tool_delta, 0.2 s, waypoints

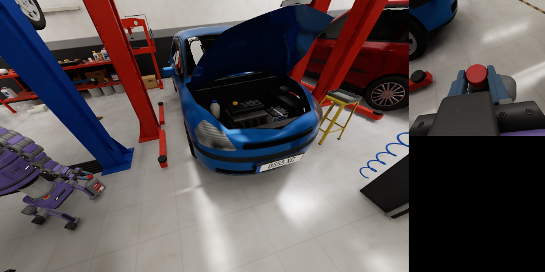R -1072 954 662, 89 45 -1, -1 0 -100, 37. Base. Camera 1586, -5 65 76, 100 8 0

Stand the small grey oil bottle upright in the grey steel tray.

R502499499500501499463 B555500510
